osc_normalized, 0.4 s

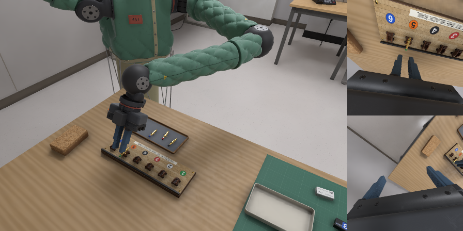R 691 -568 299, 0 0 -100, 0 100 0, 110. L 812 -248 68, 30 -39 -87, 79 62 0, 17. Camera 1333 -269 602, -73 27 -63, 32 95 3

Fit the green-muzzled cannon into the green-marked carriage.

[-0.003, 0.001, 0.002, 0.000, 0.000, 0.000, -1.00, -0.003, -0.003, -0.046, 0.000, 0.000, 0.000, 0.69]
